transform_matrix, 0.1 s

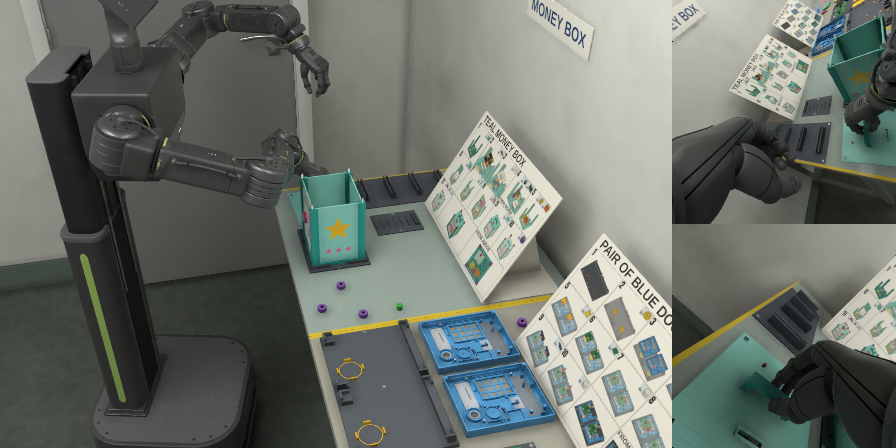R 446 159 32, 0 0 -100, 96 26 0, 7, tips 12 28 105, 20 48 106, 5 49 105, -8 34 52, -17 33 47. L 431 327 259, 0 0 -100, -88 48 0, 15, tips 13 -25 104, 20 -53 105, 5 -53 105, -8 -34 55, -18 -33 50. Base. Camera 594 -1472 1092, -5 82 -58, 100 5 -2
right matrix: -0.265 0.964 0.003 0.446 0.964 0.265 -0.003 0.159 -0.004 0.002 -1.000 0.032; gripper: 0.007; thumb: 0.012 0.028 0.105; index: 0.020 0.048 0.106; middle: 0.005 0.049 0.105; ring: -0.008 0.034 0.052; little: -0.017 0.033 0.047
left matrix: -0.479 -0.878 -0.001 0.431 -0.878 0.479 -0.001 0.327 0.002 0.000 -1.000 0.259; gripper: 0.015; thumb: 0.013 -0.025 0.104; index: 0.020 -0.053 0.105; middle: 0.005 -0.053 0.105; ring: -0.008 -0.034 0.055; little: -0.018 -0.033 0.050
base: 0.000 0.000 0.000

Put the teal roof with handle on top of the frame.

right matrix: -0.265 0.964 0.003 0.446 0.964 0.265 -0.004 0.158 -0.004 0.002 -1.000 0.031; gripper: 0.000; thumb: 0.014 0.042 0.101; index: 0.018 0.039 0.103; middle: 0.005 0.044 0.103; ring: -0.008 0.034 0.050; little: -0.017 0.033 0.045
left ring: -0.008 -0.034 0.054; little: -0.018 -0.033 0.049
